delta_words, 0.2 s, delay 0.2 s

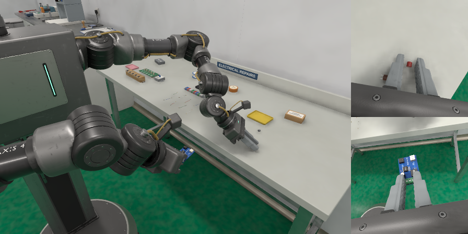R -2 405 451, 43 64 63, 79 8 -61, 14. L 270 521 627, 74 64 -21, -28 0 -96, 20. Camera 538, -1 54 84, 100 2 0

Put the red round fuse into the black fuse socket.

R right 0 tipaway 0 close 14 L right 0 close 20
